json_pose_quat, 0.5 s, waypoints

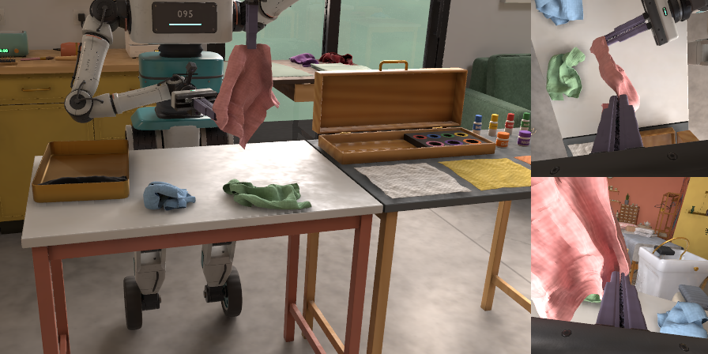R 477 32 184, 96 27 -10, 27 -96 0, 2. L 456 135 376, 0 0 -100, -100 -1 0, 2. Base. Camera 2111 -300 618, -90 27 -35, 27 96 3
{"right": {"position": [0.477, 0.032, 0.184], "rotation": [0.092, -0.736, -0.103, -0.663], "gripper": 0.002}, "left": {"position": [0.456, 0.135, 0.376], "rotation": [0.001, 0.710, -0.704, -0.002], "gripper": 0.002}, "base": [0.000, 0.000, 0.000]}

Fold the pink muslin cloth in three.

{"right": {"position": [0.475, 0.020, 0.188], "rotation": [0.165, -0.729, -0.196, -0.635], "gripper": 0.000}, "left": {"position": [0.458, 0.135, 0.373], "rotation": [0.001, 0.711, -0.703, -0.002], "gripper": 0.000}}
